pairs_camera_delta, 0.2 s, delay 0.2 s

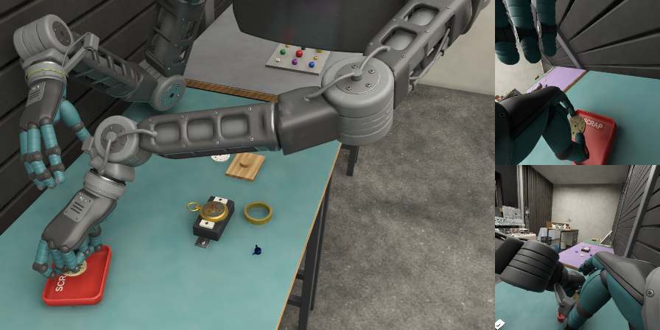R -271 -4 788, 41 87 26, -22 37 -90, 96, tips 15 -13 123, 21 106 124, 4 106 125, -13 107 122. L -279 164 792, -10 85 52, 58 -37 73, 22, tips 17 -21 107, 17 -71 108, 7 -45 63, -10 -43 56. Base. Camera 660, 0 -78 -63

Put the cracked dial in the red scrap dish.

R: position x=+0 y=+0 z=+0 rotation rx=+0.1 ry=+0.1 rz=+0.1 thumb thumb_x=+2 thumb_y=+2 thumb_z=+1 | L: position x=-1 y=+14 z=+7 rotation rx=-0.6 ry=-0.1 rz=-0.4 grip=-15 thumb thumb_x=+1 thumb_y=-12 thumb_z=-4 index index_x=+2 index_y=+12 index_z=-4 middle middle_x=+0 middle_y=+0 middle_z=+1 ring ring_x=+0 ring_y=+0 ring_z=+0 | base forward=+0 left=+0 turn_left=+0.0
